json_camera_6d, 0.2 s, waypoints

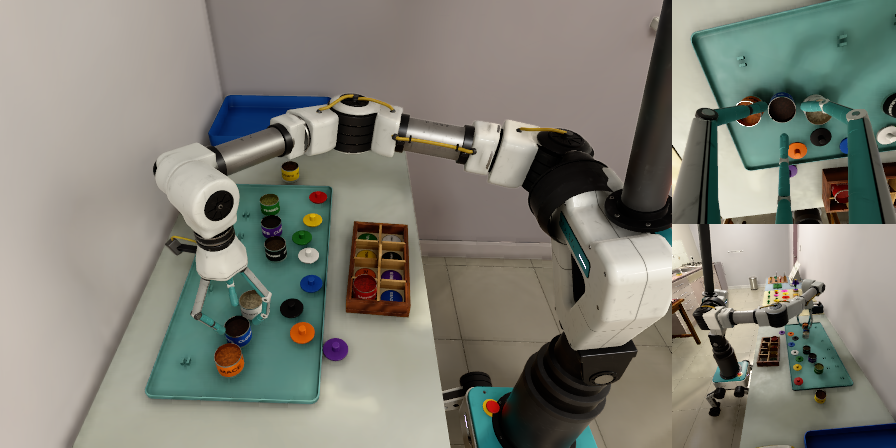R -185 174 823, 1 74 67, 67 -50 54, 58, tips 0 -35 200, 31 18 200, -31 18 199. Base. Camera 753, 0 -74 -67
{"arm": {"position": [-0.185, 0.174, 0.823], "rotation": [-0.738, -0.450, 0.503, 0.675, -0.500, 0.543], "gripper": 0.058, "thumb": [0.000, -0.035, 0.200], "index": [0.031, 0.018, 0.200], "middle": [-0.031, 0.018, 0.199]}, "base": [0.000, 0.000, 0.000]}

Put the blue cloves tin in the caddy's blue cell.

{"arm": {"position": [-0.190, 0.178, 0.825], "rotation": [-0.739, -0.453, 0.498, 0.674, -0.495, 0.549], "gripper": 0.058, "thumb": [0.000, -0.035, 0.200], "index": [0.031, 0.018, 0.200], "middle": [-0.031, 0.018, 0.199]}, "base": [0.000, 0.000, 0.000]}
